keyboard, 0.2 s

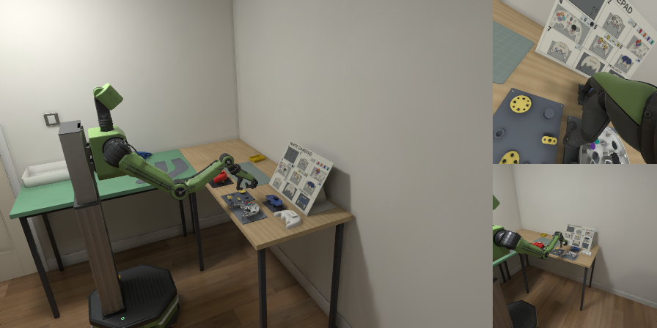R -30 826 1620, 0 100 0, 99 0 16, 28, tips 16 17 107, 16 77 107, 6 43 74, -10 40 66. Base. Camera 892, -2 38 92, 100 4 0

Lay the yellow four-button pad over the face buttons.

B -10 0 4.7
